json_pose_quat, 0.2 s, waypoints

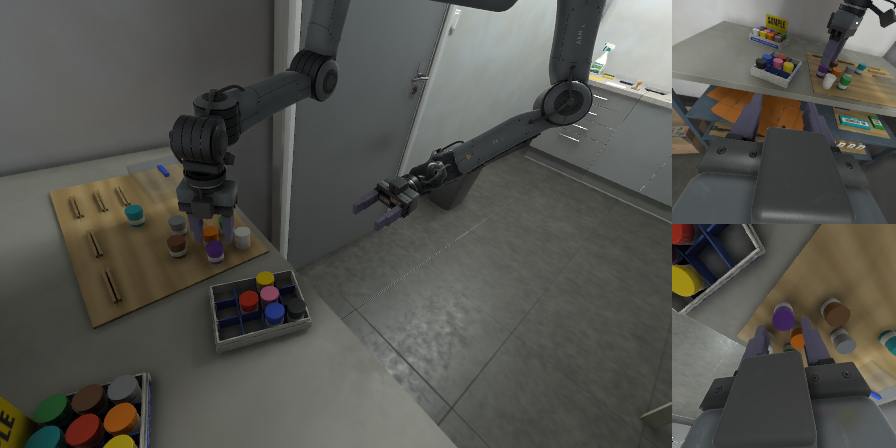R 386 -489 73, 0 0 -100, -5 -100 0, 49. L 332 -160 103, 57 -79 -21, -81 -59 0, 60. Base. Camera 876 -345 527, -76 16 -63, 9 99 14
{"right": {"position": [0.386, -0.489, 0.073], "rotation": [0.001, 1.000, -0.027, 0.002], "gripper": 0.049}, "left": {"position": [0.332, -0.160, 0.103], "rotation": [0.287, 0.692, -0.353, 0.560], "gripper": 0.060}, "base": [0.000, 0.000, 0.000]}

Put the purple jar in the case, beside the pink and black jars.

{"right": {"position": [0.385, -0.489, 0.066], "rotation": [0.001, 1.000, -0.028, 0.002]}}
